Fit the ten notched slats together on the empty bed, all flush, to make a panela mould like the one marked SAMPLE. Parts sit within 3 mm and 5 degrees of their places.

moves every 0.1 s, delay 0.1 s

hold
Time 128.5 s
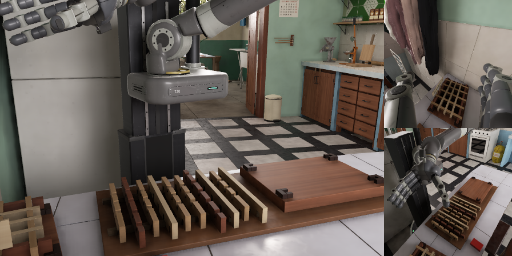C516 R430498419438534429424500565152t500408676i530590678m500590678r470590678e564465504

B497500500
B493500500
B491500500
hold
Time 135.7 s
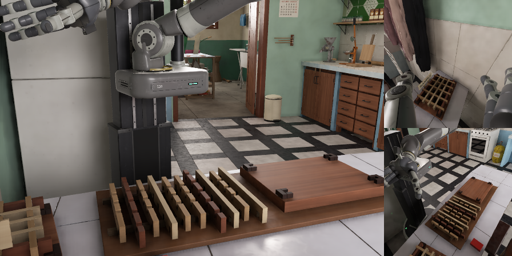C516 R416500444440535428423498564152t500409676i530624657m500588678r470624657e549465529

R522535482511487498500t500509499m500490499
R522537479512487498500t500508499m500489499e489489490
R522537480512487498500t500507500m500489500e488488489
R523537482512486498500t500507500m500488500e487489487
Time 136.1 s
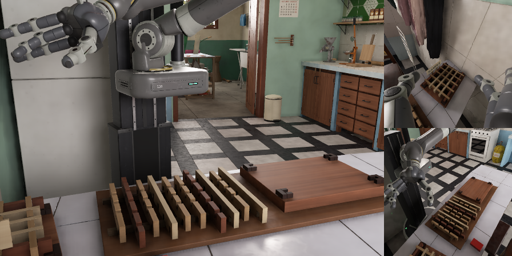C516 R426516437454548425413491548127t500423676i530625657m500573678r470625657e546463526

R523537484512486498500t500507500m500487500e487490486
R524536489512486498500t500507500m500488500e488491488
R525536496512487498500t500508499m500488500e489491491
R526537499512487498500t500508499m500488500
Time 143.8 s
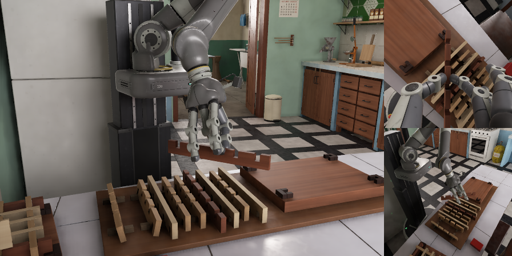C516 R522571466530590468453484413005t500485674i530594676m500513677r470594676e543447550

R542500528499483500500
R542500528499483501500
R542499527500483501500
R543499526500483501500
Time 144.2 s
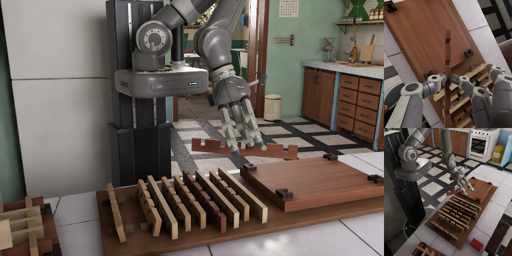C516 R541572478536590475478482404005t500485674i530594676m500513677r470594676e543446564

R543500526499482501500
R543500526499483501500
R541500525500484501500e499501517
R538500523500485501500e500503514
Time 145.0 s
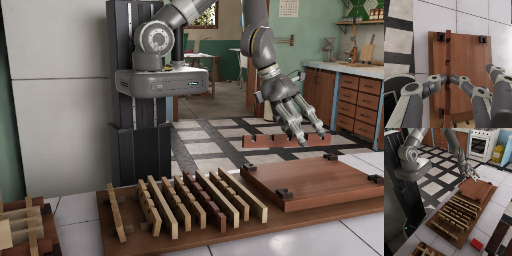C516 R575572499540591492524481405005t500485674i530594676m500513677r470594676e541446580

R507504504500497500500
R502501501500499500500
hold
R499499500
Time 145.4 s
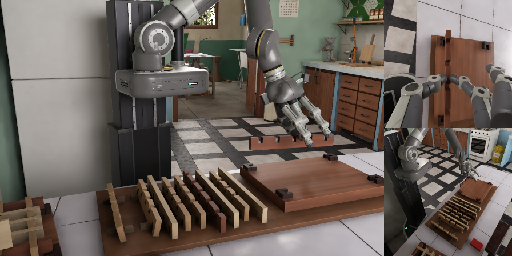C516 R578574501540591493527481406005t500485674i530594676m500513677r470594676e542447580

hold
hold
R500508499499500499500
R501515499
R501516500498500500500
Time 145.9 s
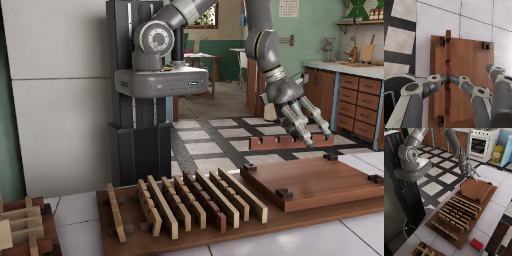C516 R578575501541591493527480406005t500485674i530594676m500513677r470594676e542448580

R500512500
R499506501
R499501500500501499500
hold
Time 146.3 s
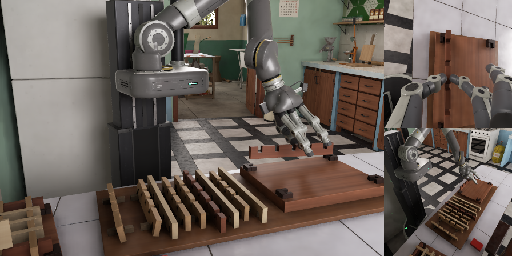C516 R578581501541591491527479406005t500485674i530594676m500513677r470594676e546452580

R500499500500500500500
hold
hold
hold
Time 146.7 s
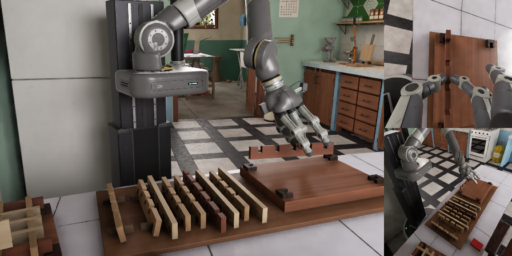C516 R578581500542590491527479406005t500485674i530594676m500513677r470594676e545452580

R500501500
R500503501
R500505501
R499505501
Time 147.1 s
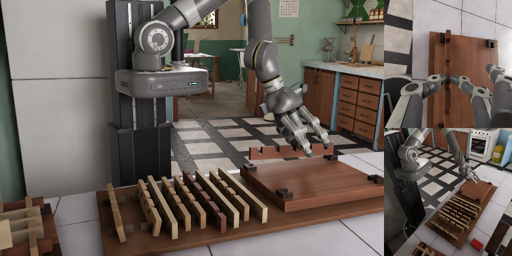C516 R578582501542590491527479406005t500485674i530594676m500513677r470594676e546453580

R499503501
R499501503
R498501504
R498501504
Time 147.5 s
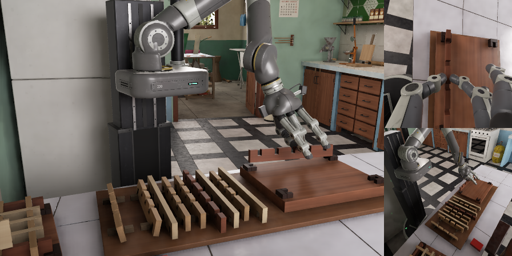C516 R578583502542590491526479406005t500485674i530594676m500513677r470594676e546454580

R501501501500499500500
R503500498501498500500
R503501497502499499500
R502502497502499498500
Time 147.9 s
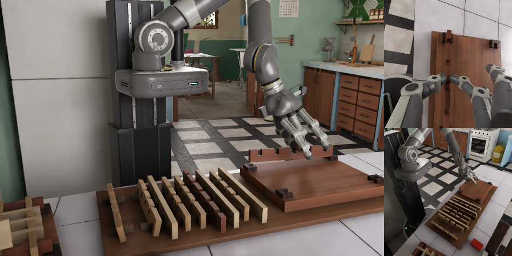C516 R578583502542590493528479406005t500485674i530594676m500513677r470594676e547454580

R501502498501499497500
R501502500501500497500
R501502501502501498500
R501501502
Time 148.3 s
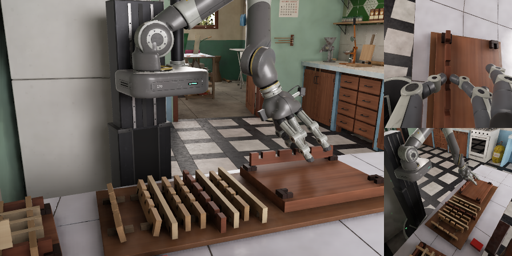C516 R578584501545589495527480406005t500485674i530594676m500513677r470594676e548454576

R501501502501502499500
R500501503502502500500
R501502500503501501500
R501504498504499501500
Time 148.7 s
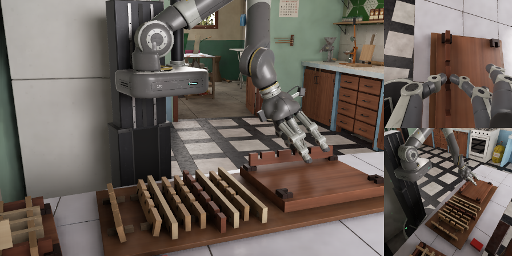C516 R578585501545589496525483405005t500485674i530594676m500513677r470594676e548454576

R501505498505499502500
R501505498504499502500
hold
hold
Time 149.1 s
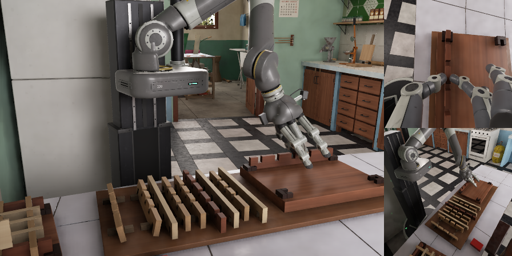C516 R578587500543590501527489404005t500485674i530594676m500513677r470594676e549455571

hold
R500501500t500522489m500464479
Rt500510496m500484493
Rt500499500m500500501
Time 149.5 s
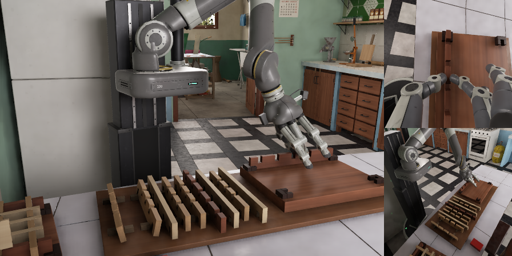C516 R578587501543590501527489404005t500485674i530594676m500513677r470594676e549455570

Rt500498500m500501500
Rt500498500m500501500
hold
R500499500
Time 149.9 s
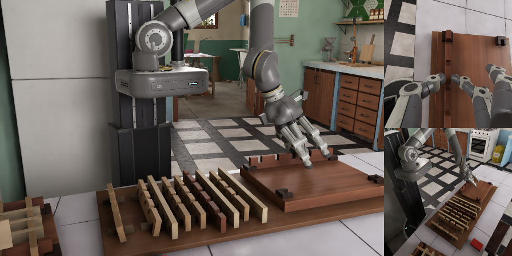C516 R578587501543590502527489404010t500483675i530594676m500516678r470594676e549455570

R499489499500501500500m500499499e496494504
R496476497500503500500e489484507
R488476492500508500500e487483505
R479484485501514500500t500499500i500514493m500502500r500514493e491489502
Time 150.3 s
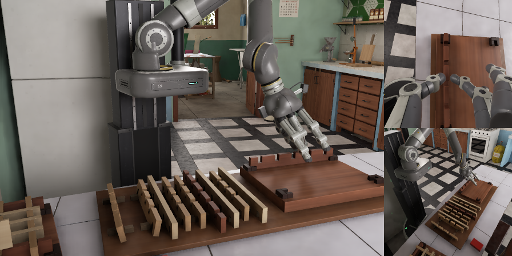C516 R577580499544590500523489403009t500482675i530594676m500515677r470594676e547452572

R473492480501517500500t500498501i500517491m500503501r500517491e496495499
R472496479500518499500i500521488r500521488e500499497
R472499479500518499500t500498501i500517488m500502501r500517488
R472500479500517500500i500513490r500513490
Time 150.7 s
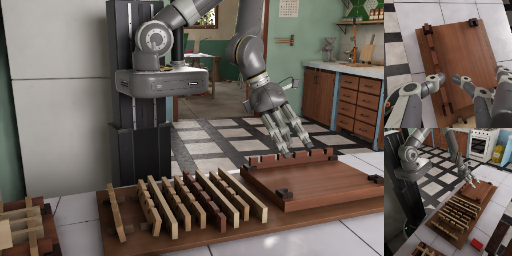C516 R565577491543590489497490401013t500481675i530614666m500517677r470614666e545449572

R472501479500518500500
R472500479500518500500i500504496r500504496
R471500479500518500500i500502498r500502498
R472500479500518500500t500499500
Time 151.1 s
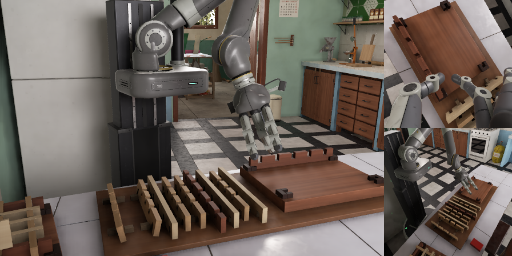C516 R552577481539590478470490405014t500480676i530623658m500518678r470623658e546450568

R472500479500517500500
R472500479500517500500e507509493
R472500479500518500500e507510493
R472500479499518500500
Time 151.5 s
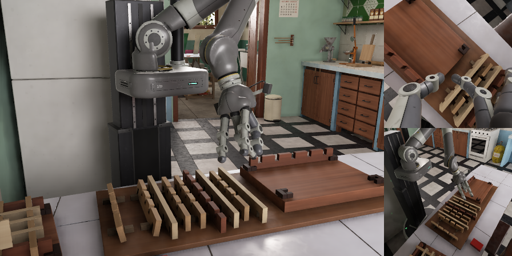C516 R540577471532590469445491417015t500479676i530624657m500518678r470624657e548453564

R473500479499518500500
R472500479500518500500
R472500478500517500500
R472500478500517500500
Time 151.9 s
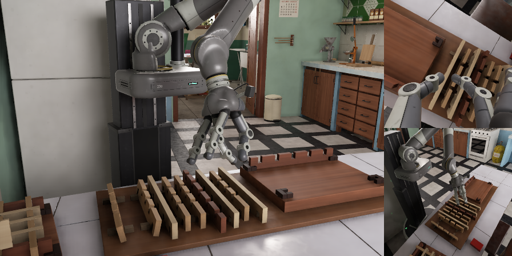C516 R527577461523589461424492436015t500479676i530624657m500518678r470624657e550456558

R473500479500518500500
R473500479500518500500
R474502479500517500500
R475506480500516500500
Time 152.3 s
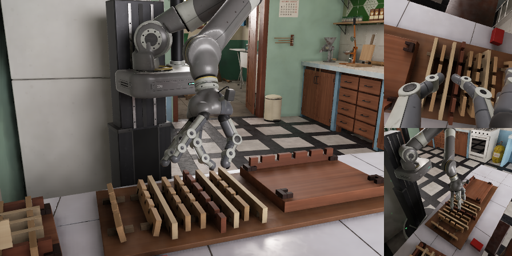C516 R514577452512590457409492459015t500479676i530624657m500518678r470624657e551459550

R481510486500512501500
R489513492499506501500
R495510496499503500500
hold
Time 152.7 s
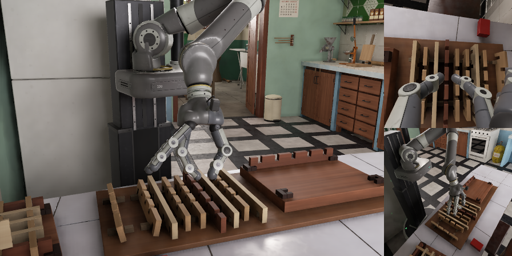C516 R507582446505590456404492473015t500479676i530624657m500518678r470624657e553464543

hold
R500500501
hold
R500508500
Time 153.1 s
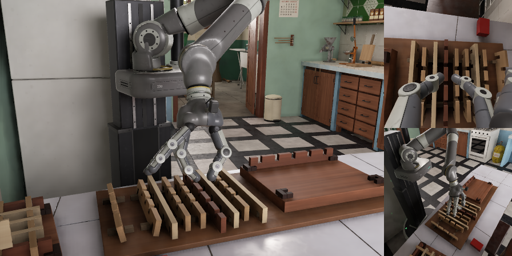C516 R507582446505589456404492474015t500479676i530624657m500518678r470624657e553466542

R500518500500499501500
R500520500
R500517500500500500500
R500511500
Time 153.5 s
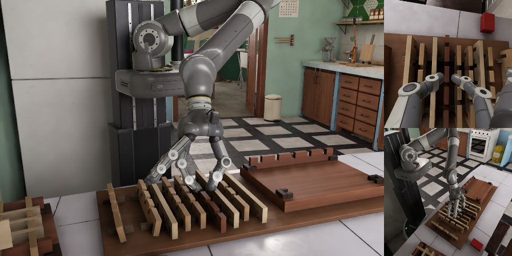C516 R507589446505590456404491473015t500479676i530624657m500518678r470624657e555471540

R500506500
R500503501
hold
Rt500499501
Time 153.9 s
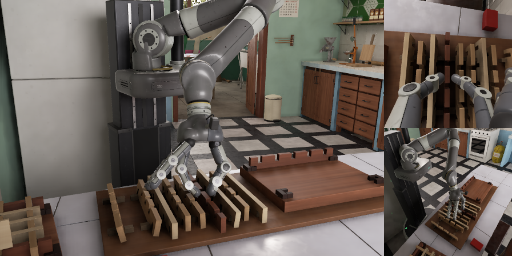C516 R507592446505590456404492473015t500480675i530624657m500518678r470624657e556474539

hold
hold
Rt500496500m500505500
Rt500494500m500506500
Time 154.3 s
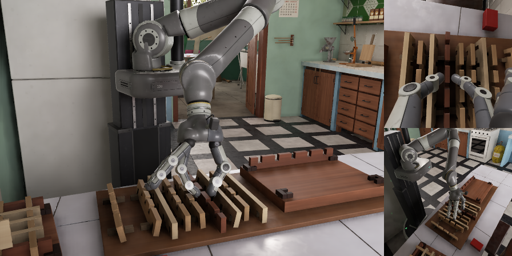C516 R507592446505590456404492473015t500479676i530624657m500518678r470624657e556475539

Rt500494500
Rt500494501m500504501
Rt500494501m500504501
Rt500494501
R501501500t500493501
Rm500504501
Rm500505501
Rt500493502m500505502
hold
Rt500497502m500501502
R501502500t500502501m500497501
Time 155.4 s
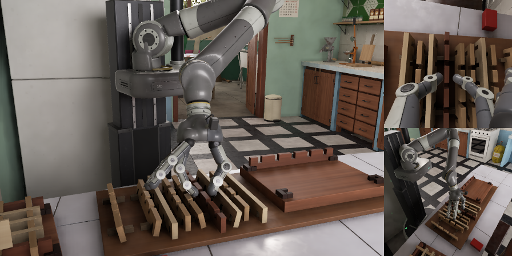C516 R507592446505589456404492473022t500476675i530624657m500522678r470624657e556475539

R501503500t500503501m500496500
R501505500t500504501m500494500
R500505500t500504501m500494500
R500503500t500504500m500495500
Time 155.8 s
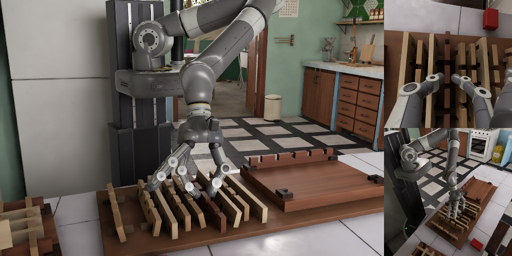C516 R507593446505590456404492473012t500481676i530624657m500516678r470624657e557475539

R500502500t500499500m500495500
Rt500509496i500498502m500485493r500498502
Rt500520491i500493506m500469483r500493506
Rt500530484m500457471
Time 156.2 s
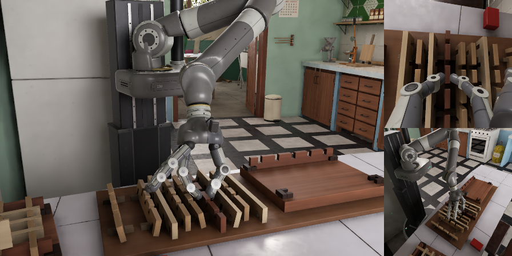C516 R507593446505590456404492473007t500483675i530624658m500513678r470624658e557476539

Rt500525487i500492506m500464478r500492506
Rt500519491i500492506m500471484r500492506
Rt500518492i500507494m500472485r500506495
Ri500511491r500513489
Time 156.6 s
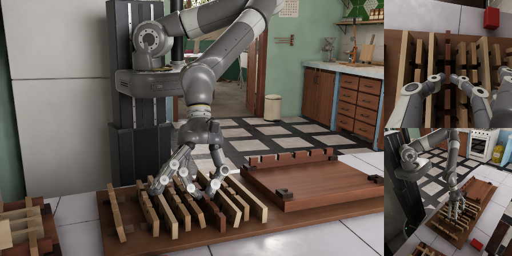C516 R507594446505590456404491473005t500484675i530614665m500513677r470615665e557476539

hold
Rr500505495
Rt500518492r500499501
hold
hold
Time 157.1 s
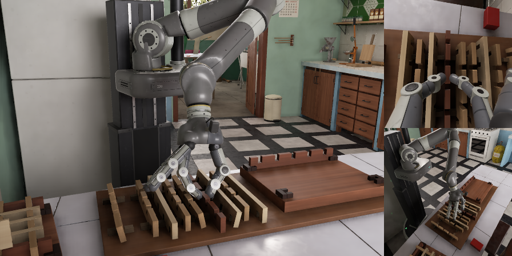C516 R507594446505590456404492473005t500484675i530626656m500513678r470627655e557476539

hold
hold
hold
R500493500
R500484500
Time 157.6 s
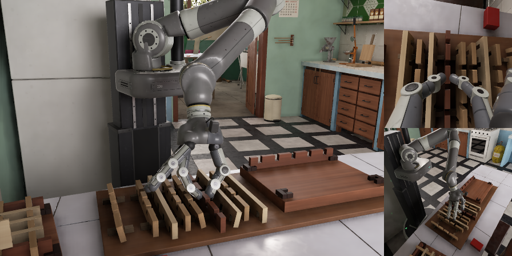C516 R507593446505590456404492473005t500484675i530626656m500513678r470626656e557476539

R500472500
R501464500500499500500e488468511
R506465501500493501500e487469512
R513470502500486501500e488473511
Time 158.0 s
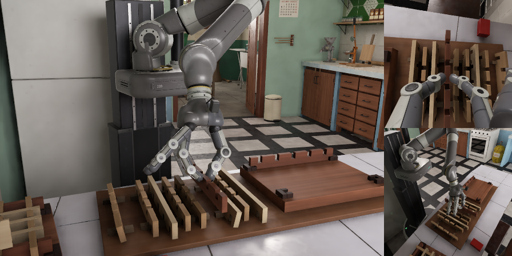C516 R507580446506589455405491471005t500484675i530626656m500513678r470626656e553466542

R522479502499483501500e491480511
R529488503499482502500
R533494504500482502500
R534497505500482501500
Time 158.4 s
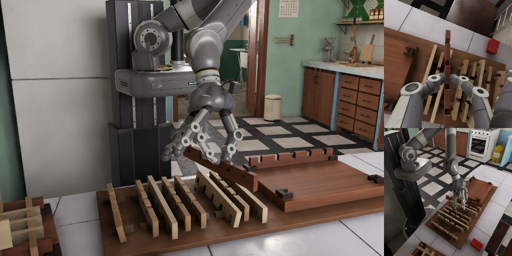C516 R518572448515589457416488447005t500484675i530626656m500513678r470626656e549456548

R534499504499482501500
R534500505499483501500
R535500505499483501500
R534500504500482501500
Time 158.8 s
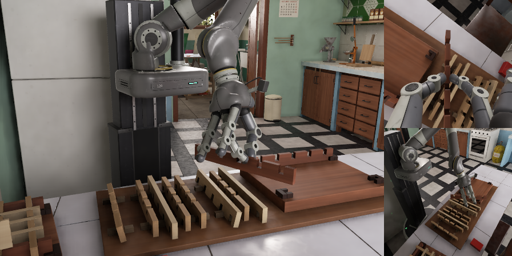C516 R534572450524589462434486426005t500484675i530626656m500513678r470626656e548454551

R534499504500482501500
R533499504499483501500e500500502
R534500505499483501500e501502501
R534500505499482501500e500501498
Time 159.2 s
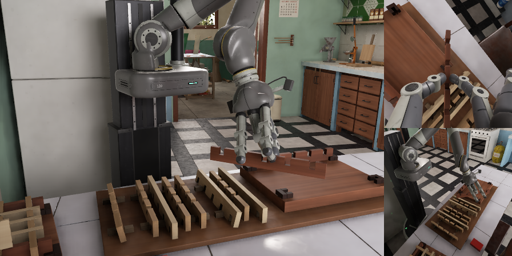C516 R550572452532589468457484411005t500484675i530626656m500513678r470626656e548453552

R534499504500482501500e499500496
R534499504500482501500e500501495
R534499503499483501500
R534500504499483501500
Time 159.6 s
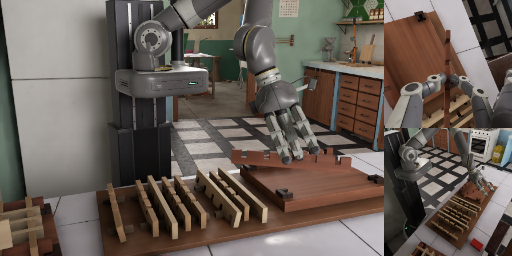C516 R565572454537590477484482403005t500484675i530626656m500513678r470626656e548454551

R534500504499483501500
R534500504500482501500
R533500504500483501500
R531502503499484501500e504509494
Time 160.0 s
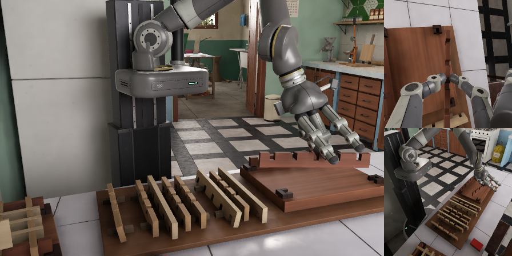C516 R581572456540591487511481402005t500484675i530626656m500513678r470626656e549455548

R525504503499488500500e505510496
R518505502500492500500
R509503501
hold
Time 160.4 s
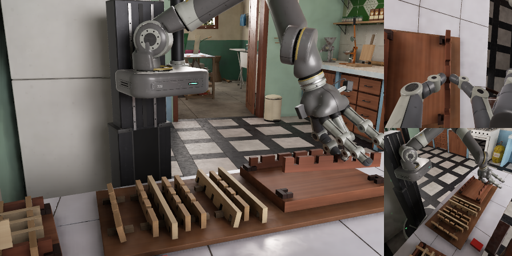C516 R591574457541591493527481406005t500484675i530626656m500513678r470626656e551459546

hold
hold
hold
R500508500
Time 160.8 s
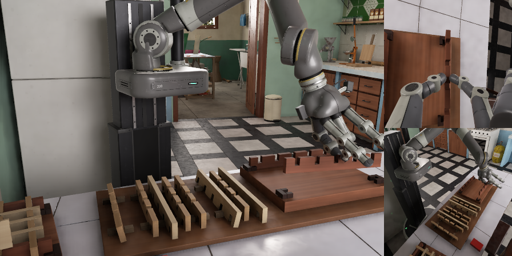C516 R591574457541591493527481406005t500484675i530626656m500513678r470626656e551460545

R500515500
R501515499
R500511499
R499506500
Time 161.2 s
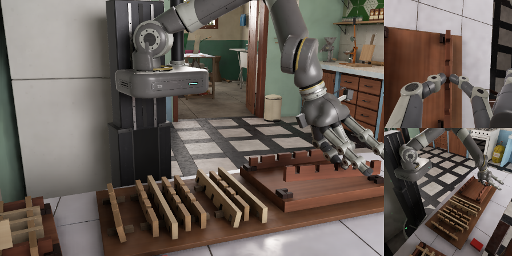C516 R592580457541591493527481406005t500484675i530626656m500513678r470626656e552462544

R500501500500500500500
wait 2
R499500500
R499501500
R500503500501500501500
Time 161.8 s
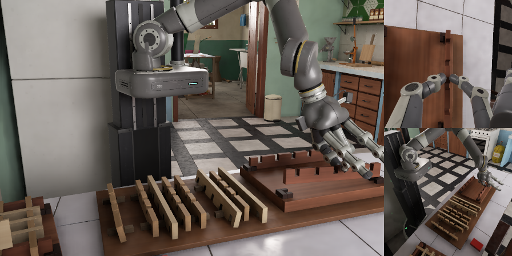C516 R591581457541591494527481406005t500484675i530626656m500513678r470626656e552463543

R500504500
R500505500
R499503502
R498501504
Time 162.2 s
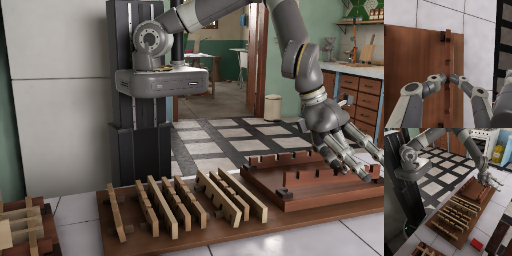C516 R591583457540591494527482405005t500484675i530626656m500513678r470626656e553464543

R498501505
R499501504
R501500500
R503500498501499500500
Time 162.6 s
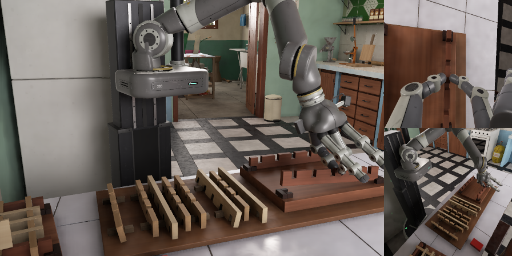C516 R591583459540591494527482405005t500484675i530626656m500513678r470626656e553464544

R503502497502499499500
R502502497502499498500
R500502498502499497500e500503493
R499502499501500497500
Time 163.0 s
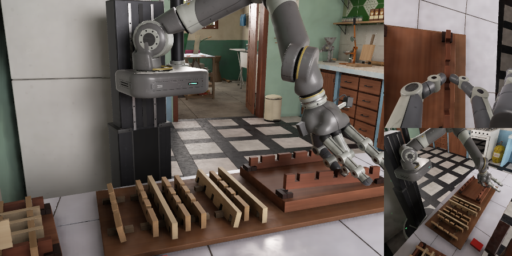C516 R592584458542591497528484405005t500484675i530626656m500513678r470626656e553465541

R499502501501501498500
R499501502501502498500
R499500502501502499500
R499501502502502500500
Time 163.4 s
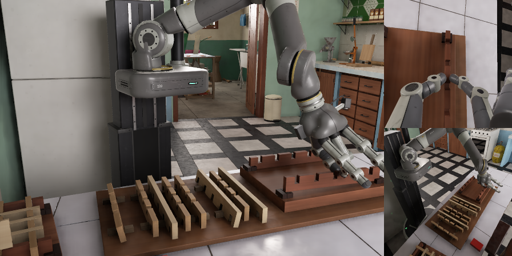C516 R592585458545589498526484405005t500484675i530626656m500513678r470626656e553465540

R500502500503501501500
R500503497505499502500
R500505497505499502500
R499505498503499502500
